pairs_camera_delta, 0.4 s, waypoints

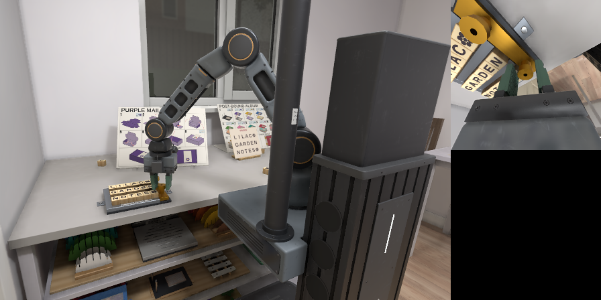R -210 115 818, -3 97 25, 100 4 -2, 34. Base. Camera 1119, 3 -97 -26

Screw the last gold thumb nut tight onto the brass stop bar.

position x=-1 y=+0 z=+1 rotation rx=+1.4 ry=-47.7 rz=-12.9 | base forward=+0 left=+0 turn_left=+0.0
